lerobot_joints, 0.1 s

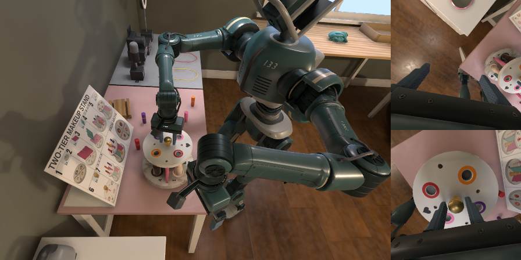R joints 90 10 -96 80 -90 85 16, 477 11 185, 0 -1 -100, 82 -57 1, 40. L joints 108 53 -98 82 -80 98 -151, 514 339 324, 0 0 -100, 0 -100 0, 110. Torso joints 434. Base. Camera 664 507 836, -35 -57 -74, -89 45 8
{"right_j1.pos": 89.5, "right_j2.pos": 9.7, "right_j3.pos": -95.9, "right_j4.pos": 80.3, "right_j5.pos": -89.7, "right_j6.pos": 84.6, "right_j7.pos": 15.5, "right_grip.pos": 37, "left_j1.pos": 107.9, "left_j2.pos": 52.9, "left_j3.pos": -98.1, "left_j4.pos": 81.8, "left_j5.pos": -80.3, "left_j6.pos": 97.6, "left_j7.pos": -151.2, "left_grip.pos": 100, "t1.pos": 433.7, "forward.pos": 0.0, "left.pos": 0.0, "turn_left.pos": 0.0}

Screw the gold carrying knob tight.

{"right_j1.pos": 89.5, "right_j2.pos": 9.9, "right_j3.pos": -95.8, "right_j4.pos": 80.8, "right_j5.pos": -90.1, "right_j6.pos": 84.4, "right_j7.pos": -11.4, "right_grip.pos": 37, "left_j1.pos": 107.9, "left_j2.pos": 52.9, "left_j3.pos": -98.1, "left_j4.pos": 81.8, "left_j5.pos": -80.3, "left_j6.pos": 97.6, "left_j7.pos": -151.1, "left_grip.pos": 100, "t1.pos": 433.7, "forward.pos": -0.1, "left.pos": -0.1, "turn_left.pos": 0.0}
